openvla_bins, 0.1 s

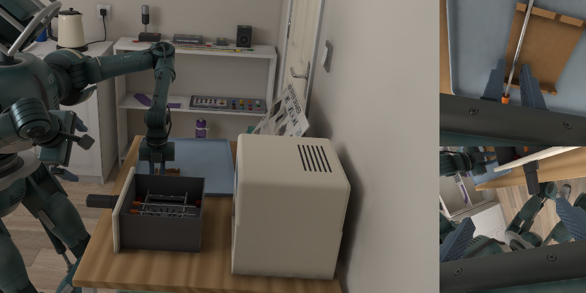R -327 14 1077, 13 33 94, -8 94 -32, 110. L -203 101 1531, -5 89 45, 100 2 7, 20. Base. Camera 1587, 5 -90 -44

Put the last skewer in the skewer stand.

128 128 128 128 128 128 255 128 128 128 128 128 128 47 128 128 128
